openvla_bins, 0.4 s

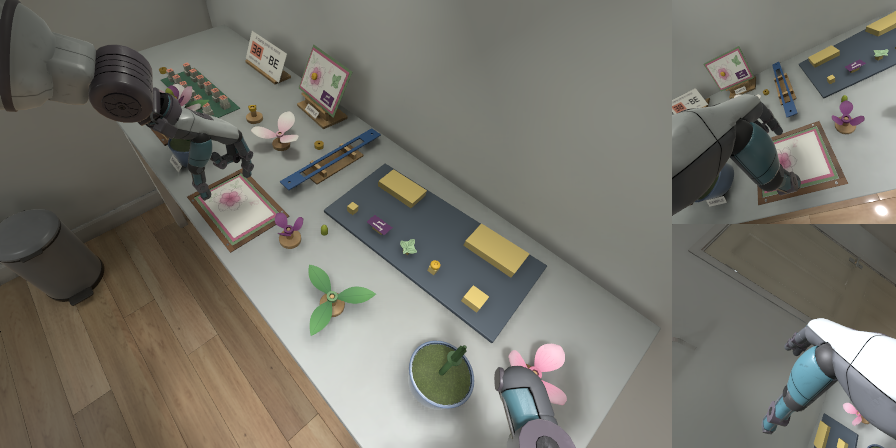R 159 105 157, 31 -79 52, 95 24 -20, 119, tips 21 -14 152, 30 130 154, 6 130 155. L -228 -90 722, -1 74 67, -66 50 -57, 54, tips 21 -8 153, 21 -111 155, 9 -54 93. Camera 1473, 1 -61 -79

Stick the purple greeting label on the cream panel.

128 128 128 128 128 128 255 128 128 128 128 128 128 128 128 128 170 129 118 121 139 118 66 128 118 128 128 139 128 128 128 128
